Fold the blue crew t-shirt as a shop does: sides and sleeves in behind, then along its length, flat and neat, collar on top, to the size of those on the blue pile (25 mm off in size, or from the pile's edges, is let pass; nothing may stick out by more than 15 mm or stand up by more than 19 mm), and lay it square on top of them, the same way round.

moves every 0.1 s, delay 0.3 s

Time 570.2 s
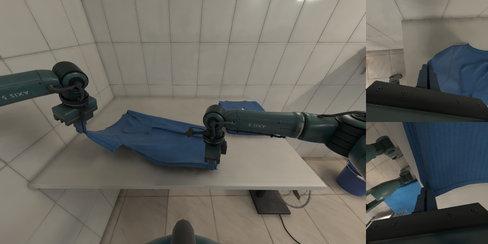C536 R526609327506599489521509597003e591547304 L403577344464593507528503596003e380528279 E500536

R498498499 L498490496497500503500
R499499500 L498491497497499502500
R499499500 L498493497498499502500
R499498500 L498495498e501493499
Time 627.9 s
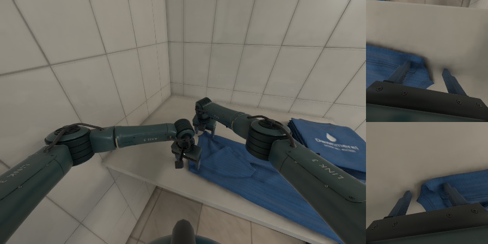C536 R531624390514597520588497453080e550557311 L504624342509599511412503547080e429561309 E500536

hold
R499504500500500501487 L499504501500500501487
hold
hold
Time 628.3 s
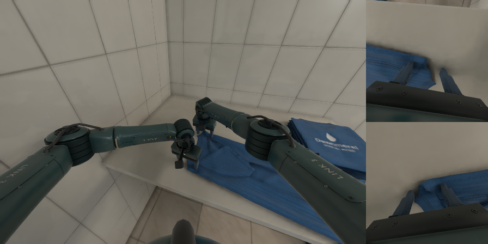C536 R531624391514597520588497453066e550557311 L504624342510599511412504547066e429561309 E500536

hold
R499504501500500501490 L498503501500499501488
R499504501500500501490
R499504500500500501496
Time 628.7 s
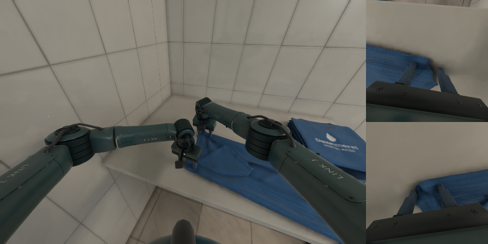C536 R531624390514597520588497453053e550557311 L504624342510599511412504547053e429561309 E500536

R499504500
hold
L499504500
R499504500500500501490 L499504500500500501490
